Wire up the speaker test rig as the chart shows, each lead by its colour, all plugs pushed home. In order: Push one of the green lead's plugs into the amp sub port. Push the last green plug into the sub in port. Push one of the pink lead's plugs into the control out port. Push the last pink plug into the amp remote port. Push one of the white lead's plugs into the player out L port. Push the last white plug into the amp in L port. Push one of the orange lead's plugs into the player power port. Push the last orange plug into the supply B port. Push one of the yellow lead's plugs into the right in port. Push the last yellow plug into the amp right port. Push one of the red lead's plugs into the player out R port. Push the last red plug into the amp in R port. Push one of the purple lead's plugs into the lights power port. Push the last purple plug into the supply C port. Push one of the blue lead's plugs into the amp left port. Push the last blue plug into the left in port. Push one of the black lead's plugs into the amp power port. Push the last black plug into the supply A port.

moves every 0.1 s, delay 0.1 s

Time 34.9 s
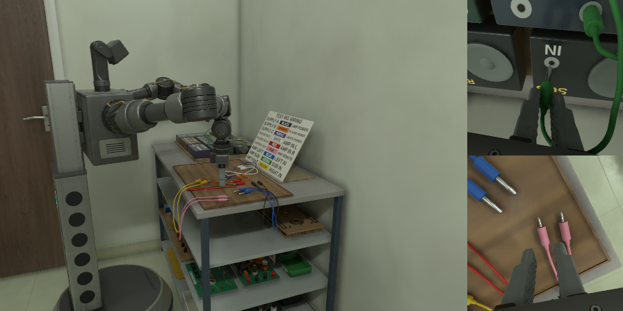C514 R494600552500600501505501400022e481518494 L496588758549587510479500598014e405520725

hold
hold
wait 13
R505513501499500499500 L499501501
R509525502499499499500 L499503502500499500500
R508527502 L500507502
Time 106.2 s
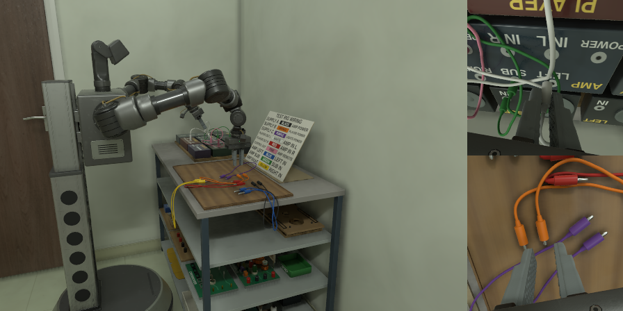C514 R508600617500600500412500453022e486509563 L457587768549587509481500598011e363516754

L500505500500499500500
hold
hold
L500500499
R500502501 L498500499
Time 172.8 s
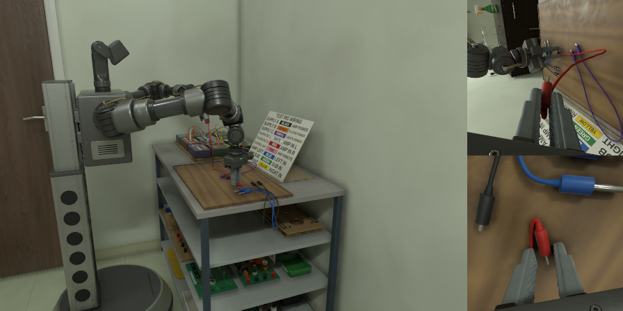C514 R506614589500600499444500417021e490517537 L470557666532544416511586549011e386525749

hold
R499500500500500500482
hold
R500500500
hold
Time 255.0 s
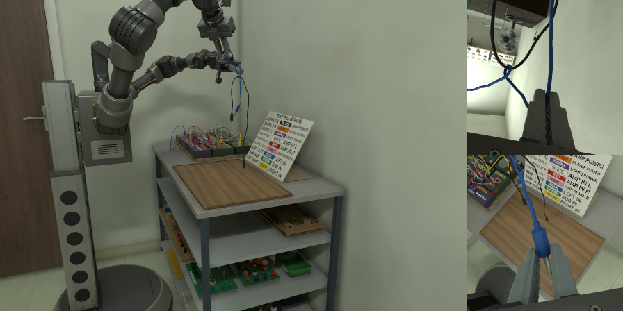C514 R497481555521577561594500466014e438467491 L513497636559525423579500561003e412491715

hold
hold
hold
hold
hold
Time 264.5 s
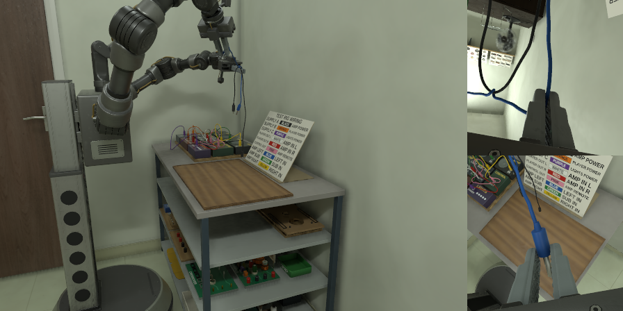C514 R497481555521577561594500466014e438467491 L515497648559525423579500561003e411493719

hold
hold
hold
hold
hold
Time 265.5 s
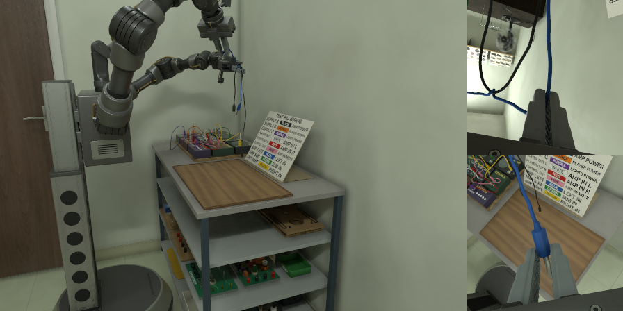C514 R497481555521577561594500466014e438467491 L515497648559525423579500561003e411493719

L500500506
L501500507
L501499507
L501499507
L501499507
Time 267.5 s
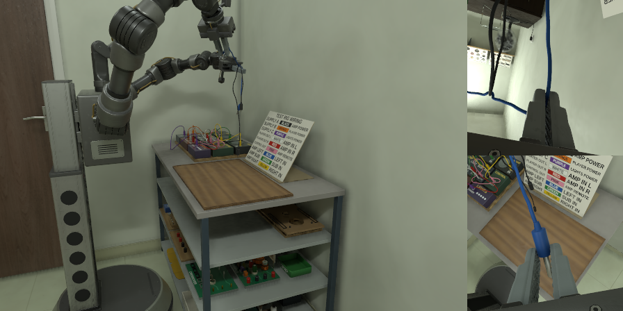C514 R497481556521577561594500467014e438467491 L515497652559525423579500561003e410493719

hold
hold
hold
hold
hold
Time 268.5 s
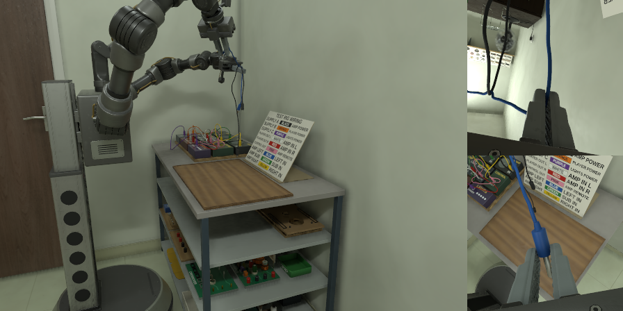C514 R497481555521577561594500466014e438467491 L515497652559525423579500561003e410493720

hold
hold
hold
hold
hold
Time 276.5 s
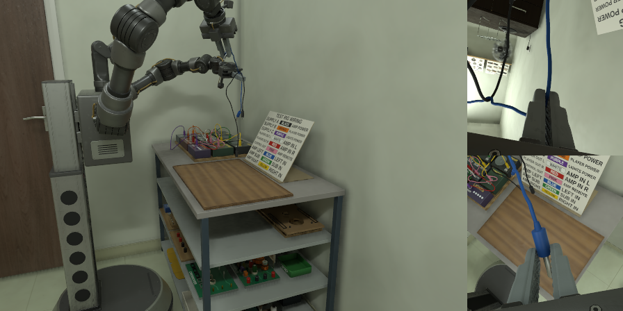C514 R499482557521578558594500465014e438466493 L515507651559531425579499562003e410495720

R502506496499501501500 L494533485505500504500e503499496
R501506493499502501500 L494533481505500504500
R501506494498502501500 L494532481505499503500
R501507496498502501500 L493533482505499503500
R500507498497501501500 L493533483505500503500
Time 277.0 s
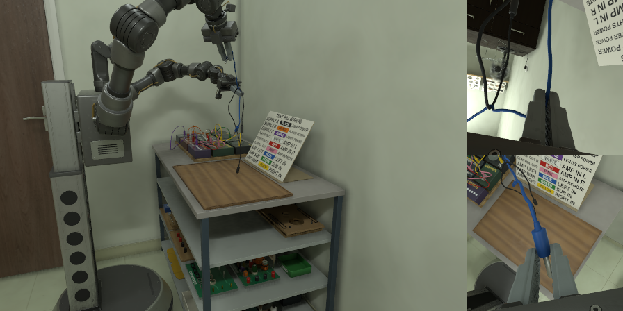C514 R500486555521580555593501462014e438466493 L513525642557541429578499562003e413496718

R500507498498501501500 L494533483505500503500e508500489
R500508497498502501500 L494533482505500504500e508500488
R500509496498502501500 L493532481506500504500
R500509497 L493532481506499503500
R500509499498501501500 L493532482505499503500
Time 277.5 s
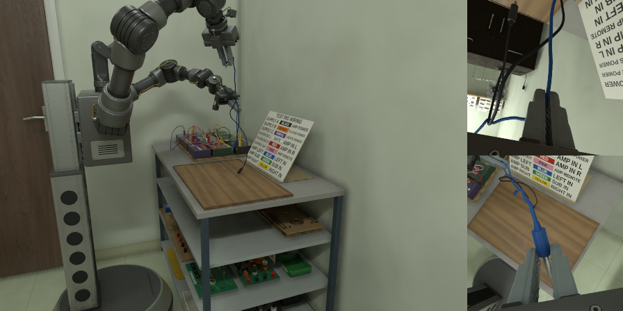C514 R500490554522583551592501460014e438467493 L510542633554551433578498562003e417497713

R499509500498502501500 L494533483505500503500
R499510501498502501500 L494533483505500503500e512504485
R499511501498501501500 L494533482505500503500e512504483
R498511501498501501500 L493532482505499504500e512505483
R498511501498501501500 L493533482505499504500e512507482
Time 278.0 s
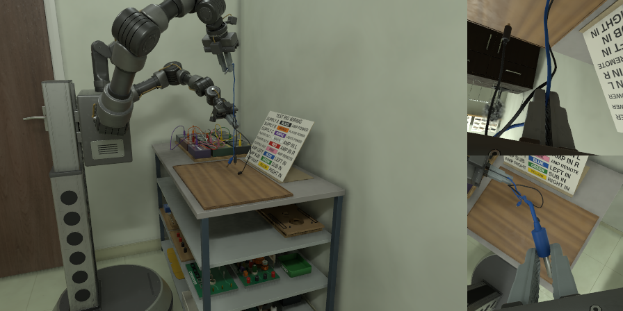C514 R500496554521585548591501458014e440469491 L507559623551560438578497562003e424499706

R498512503498502501500 L493532482505500503500e512508481
R498514504 L493532482505500503500e512509480
R498514505498501501500 L494532483505499503500e512509479
R498515504498501501500 L494533482505499503500e512509478
R497515505498502501500 L493533482505500503500
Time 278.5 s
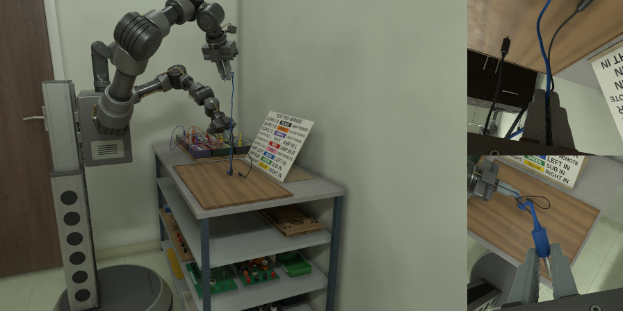C514 R499503556521587544590501456014e441471489 L504576614548568444578497563003e430504696

R496516506498502501500 L493533483505500503500
R496517507 L493533483505500503500
R496518507499501501500 L494532482505499503500
R496519507498502501500 L494532482505499503500e509511472
R495520507 L493533482505500503500
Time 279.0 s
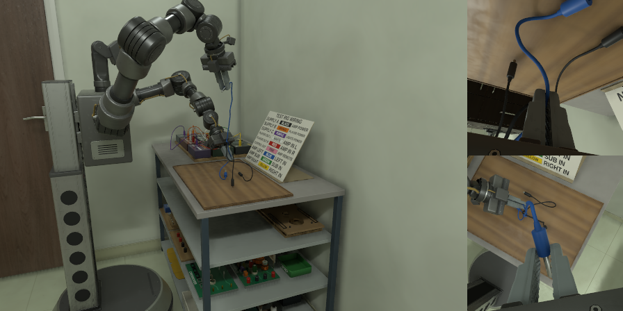C514 R497512559521589540588501453014e444475487 L501594604544575451577496563003e437511685

R495520508498501501500 L493532483505500503500
R495519508498501501500 L493531484505499503500e508525480
R497512505 L496519489503499502500e505520490
R498504502
hold
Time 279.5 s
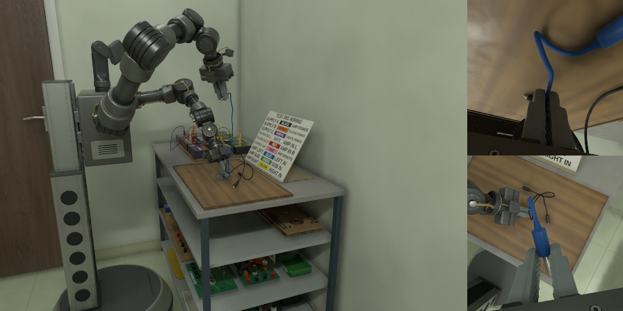C514 R495520562521591537587500451014e447477487 L499607597540581457577496563003e441521674

hold
hold
hold
L501501501
hold
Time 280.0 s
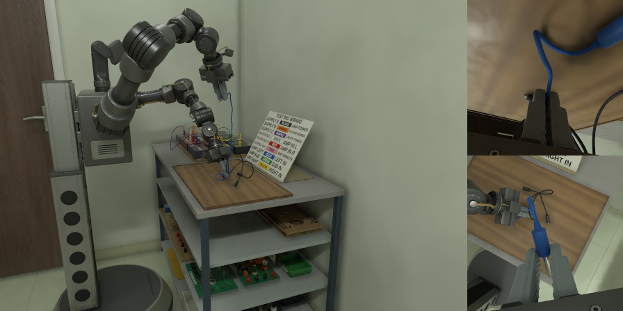C514 R495520562520591537587500451014e447478487 L498607597540581457577496563003e441521674

hold
hold
L500500500500500500519
hold
hold
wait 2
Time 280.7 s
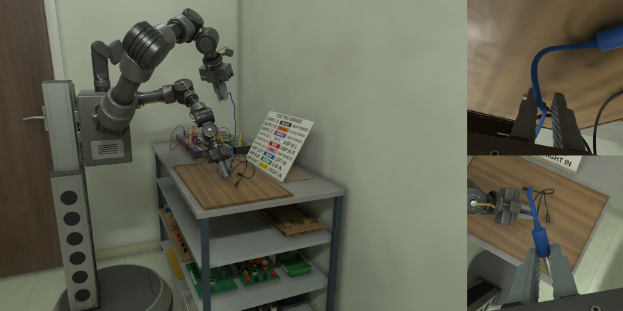C514 R495520562521591537587500451014e447478487 L499607597540581457577496563022e441521674

hold
L497494503
L493484509
R501493501501501499500 L489476514
R502481503504501497500 L487474515
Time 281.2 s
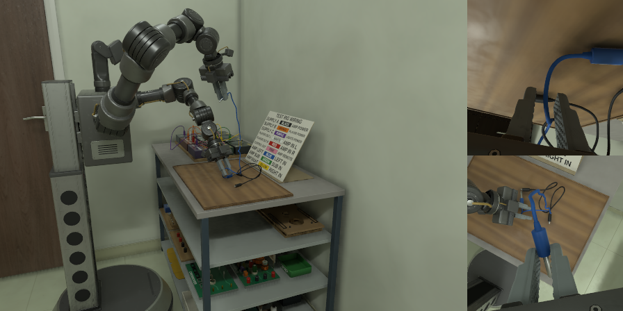C514 R495520562520591537587500451014e447478487 L497605598540581457577495563022e441519676

R504472504506501496500 L486474518e490475520
R505469504507501496500 L485474524e488475524
R505470504507502495500 L485475529e485476530
R505469505507502495500 L484475533e483478533
R505468505507501495500 L483475535e480478534
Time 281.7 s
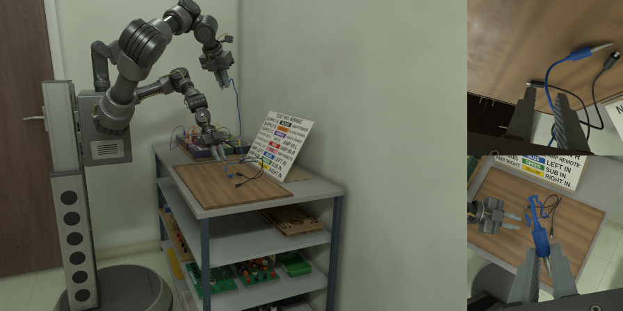C514 R497508564527585546586500449014e444476486 L490591609541580457577495564022e434506688

R504469504507501495500 L483476535e478479534
R504469504507502495500 L484476535
R505468504507502495500 L484476535
R505469504507501495500 L487482528
R505469504507501495500 L494491514
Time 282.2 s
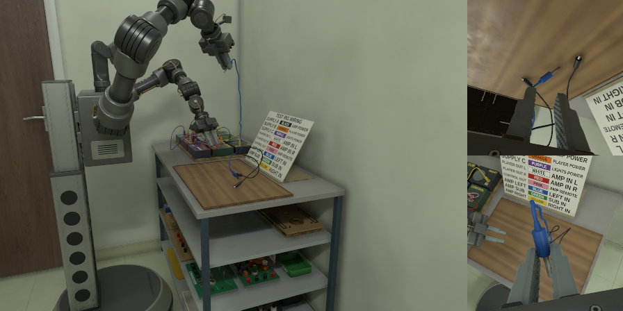C514 R500491566535576555585500447014e442473487 L480578627541580457577495564022e422496706

R505476502506501496500
R503488500
hold
hold
L499500501
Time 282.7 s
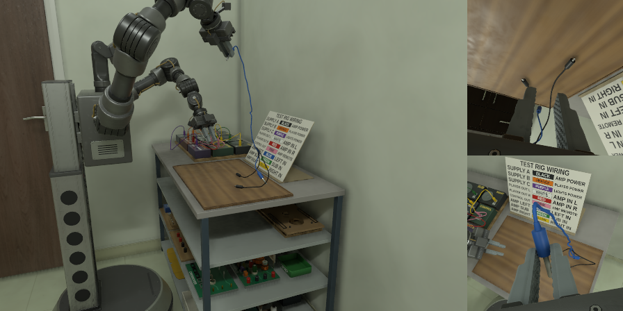C514 R502482567539570560584500446014e441472488 L479576631540581457577496563022e419495709

hold
hold
L499500500
hold
hold
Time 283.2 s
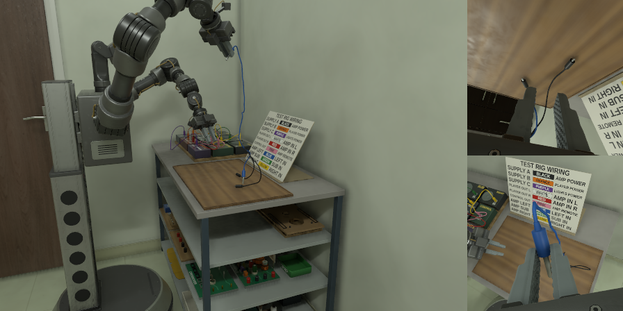C514 R501481567539570560584500446014e441472488 L478576631540581457577496563022e419495709

hold
hold
hold
hold
hold
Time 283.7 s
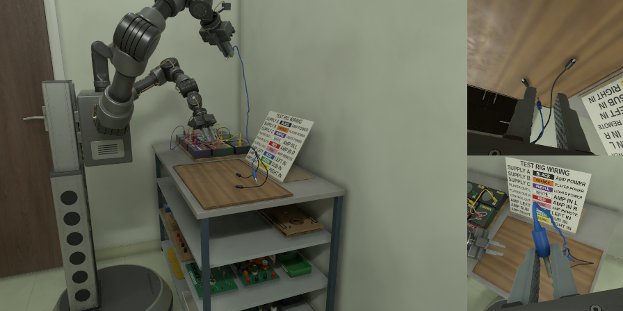C514 R501481567539570560584500446014e441472488 L478576631540581457577496563022e419495709

hold
hold
hold
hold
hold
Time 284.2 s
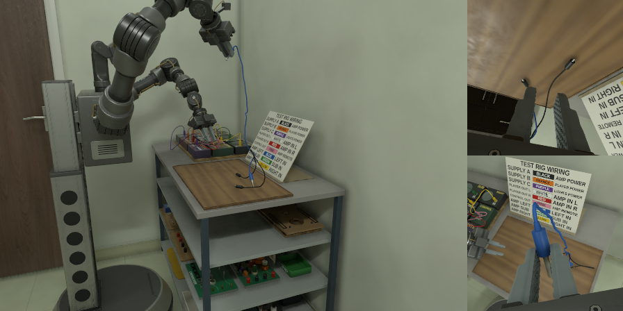C514 R501481567539570560584500446014e441472488 L478576631540581457577496563022e419495709

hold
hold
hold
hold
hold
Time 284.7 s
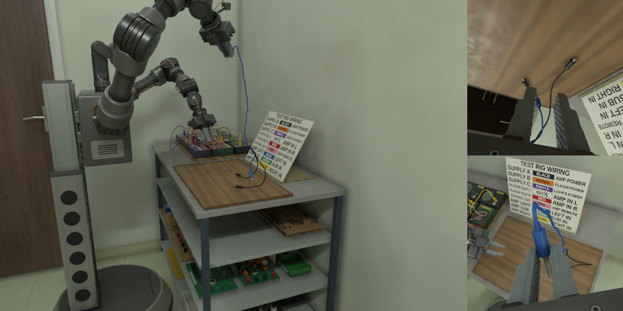C514 R501481567539570560584500446014e441472488 L478576631540581457577496563022e419495709

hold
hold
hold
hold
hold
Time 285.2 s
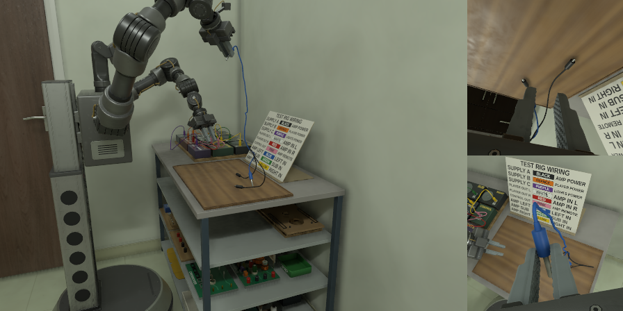C514 R501481567539570560584500446014e441472488 L478576631540581457577496563022e419495709

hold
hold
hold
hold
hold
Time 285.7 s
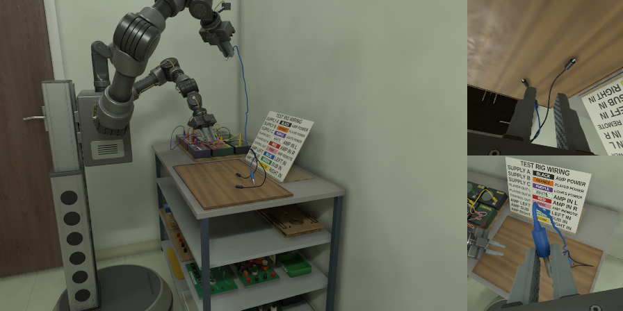C514 R501481567539570560584500446014e441472488 L478576631540581457577496563022e419495709

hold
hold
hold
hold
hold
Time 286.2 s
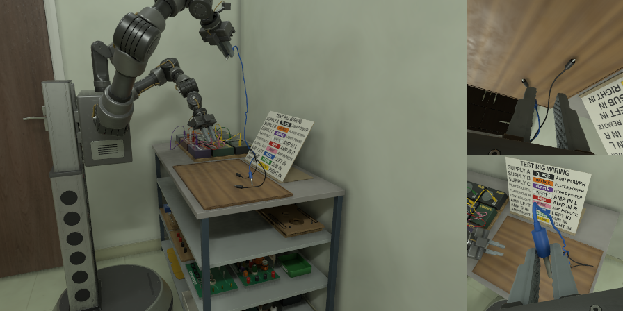C514 R501481567539570560584500446014e441472488 L478576631540581457577496563022e419495709

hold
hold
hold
R500495512501504499500
R500490523502509498500
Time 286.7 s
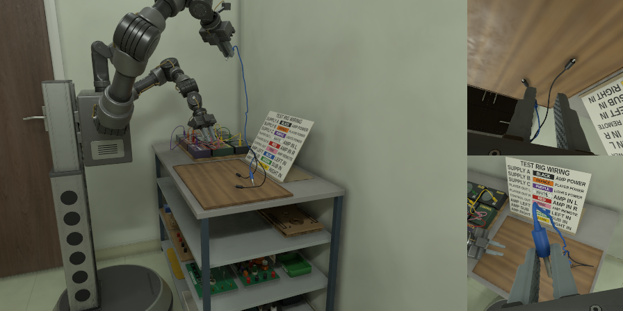C514 R501481567539570560584500446014e441472488 L478576631540581457577496563022e419495709

R500488530502511498500
R500488531502511498500
R500488529503511498500
R500488527503511497500
R501488526502512497500
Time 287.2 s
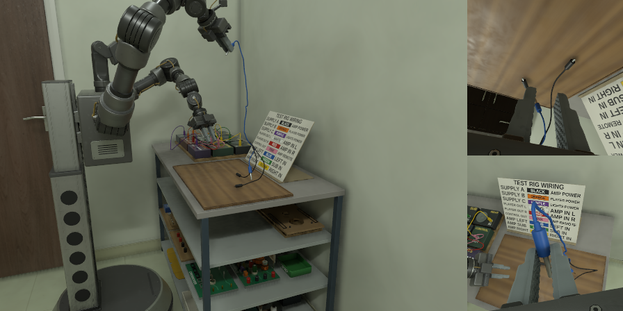C514 R501476581551566555573500432014e441465497 L478576631540581457577496563022e419495709

R501488527501512498500e492479531
R501487528501513498500
R501487528501514497500
R501487527501514497500
R501487526501514498500
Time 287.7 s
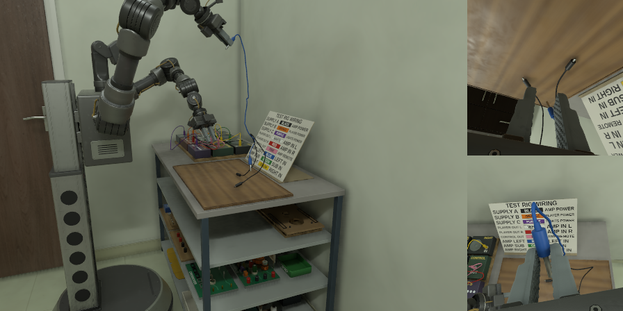C514 R501470595565563543556499417014e437455514 L478576631540581457577496563022e419495709

R501487525501514498500
R501486526501515497500
R500486527501515497500e482488554
R500487527501515498500e476490557
R500486526501514498500e477495559
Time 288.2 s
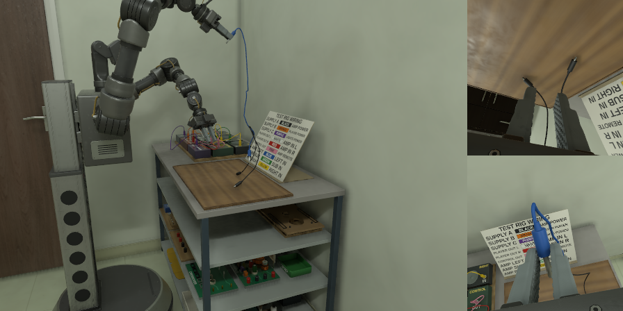C514 R501463609576560525532500405014e429448539 L478576631540581457577496563022e419495709

R501486525500514497500e481502563
R501487525500514497500e481508568
R501488524501514497500e482514569
R499491516501509498500e489512546
hold
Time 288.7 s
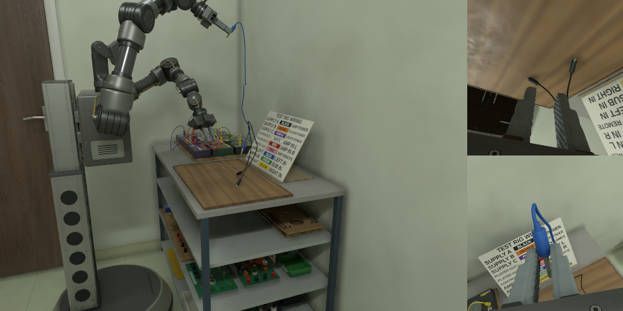C514 R501456622582557506507500400014e418450572 L478576631540581457577496563022e419495709

hold
R501500496
hold
hold
hold
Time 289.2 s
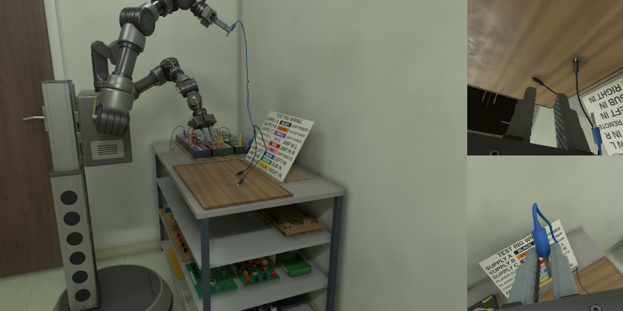C514 R501455623583556504504501400014e417451577 L478576631540581457577496563022e419495709

hold
hold
hold
hold
hold
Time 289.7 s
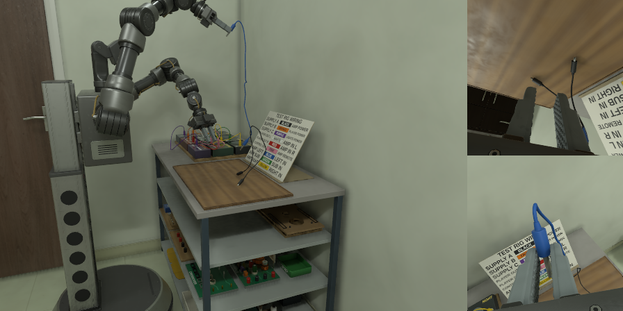C514 R501455623583556504504501400014e417451577 L478576631540581457577496563022e419495709

hold
hold
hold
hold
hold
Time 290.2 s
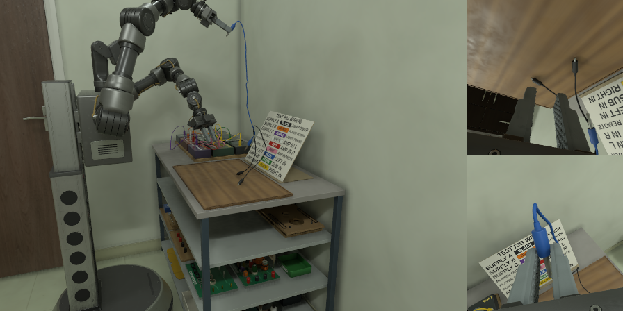C514 R501455623583556504504501400014e417451577 L478576631540581457577496563022e419495709

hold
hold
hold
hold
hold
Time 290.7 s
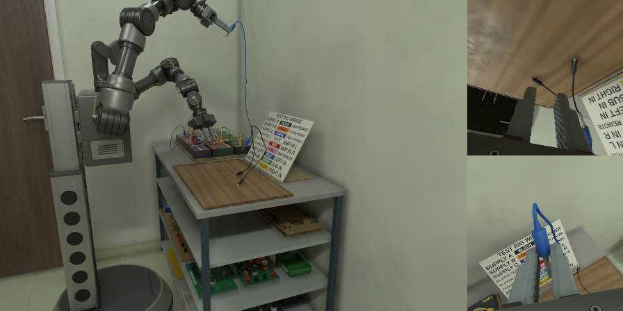C514 R501455623583556504504501400014e417451577 L478576631540581457577496563022e419495709

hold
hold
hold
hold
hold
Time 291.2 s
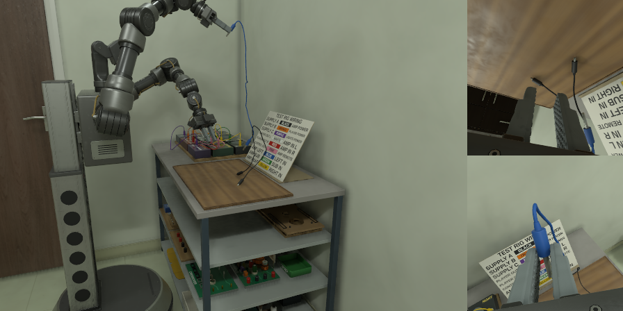C514 R501455623583556504504501400014e417451577 L478576631540581457577496563022e419495709

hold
R499494499499501497500
R498488498499502495500
R496484499500502494500
R496484499500502494500
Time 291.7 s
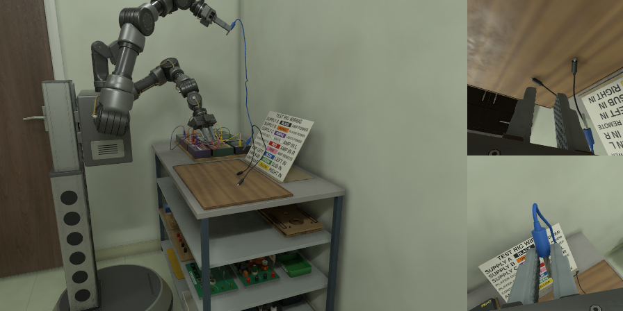C514 R501453623585553502503500400014e415451578 L478576631540581457577496563022e419495709

R497484498500502494500
R497484498499502494500
R497484498499502494500
R497484498500502494500
R497485498500502494500
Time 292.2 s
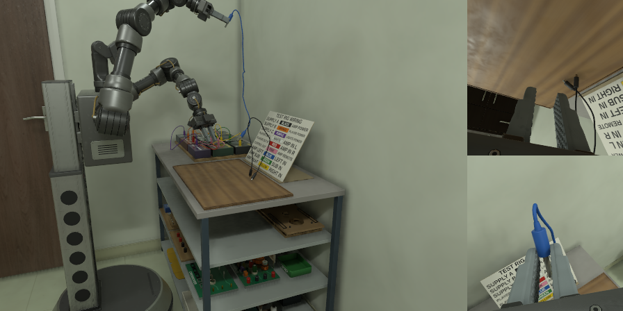C514 R499445622590544499499499400014e412452580 L478576631540581457577496563022e419495709

R497485498500502494500
R497484498499502494500
R497485499499502494500
R498491500
hold
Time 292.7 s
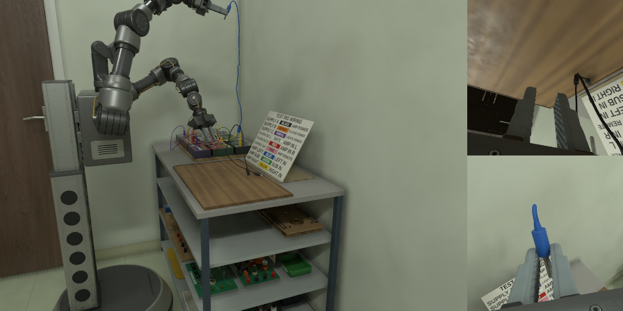C514 R498437621594535496496499400014e409452583 L478576631540581457577496563022e419495709

R500499499
hold
hold
hold
hold
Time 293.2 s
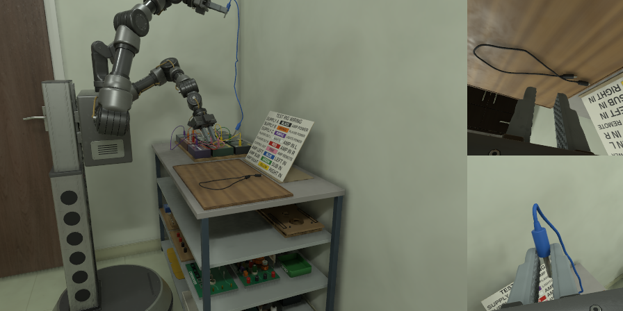C514 R498436621594534495495499400014e409452583 L478576631540581457577496563022e419495709

hold
hold
hold
hold
hold
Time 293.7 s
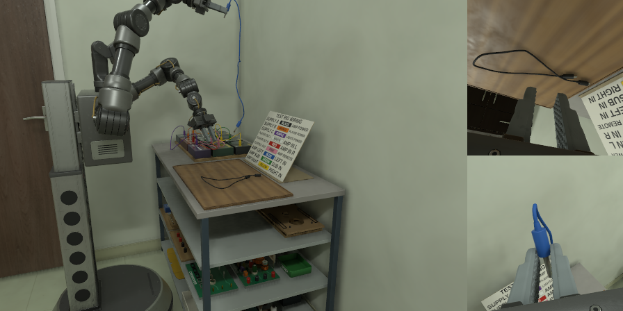C514 R498436621594534495495499400014e409452583 L478576631540581457577496563022e419495709

hold
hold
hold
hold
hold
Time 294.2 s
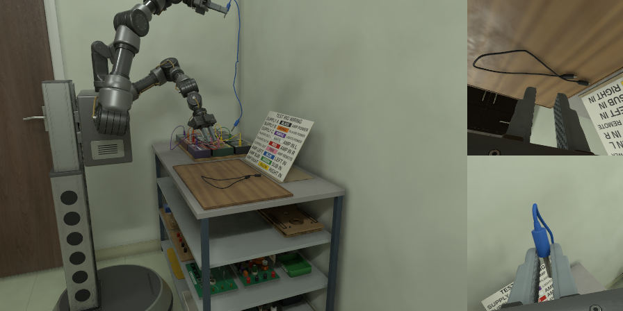C514 R498436621594534495495499400014e409452583 L478576631540581457577496563022e419495709

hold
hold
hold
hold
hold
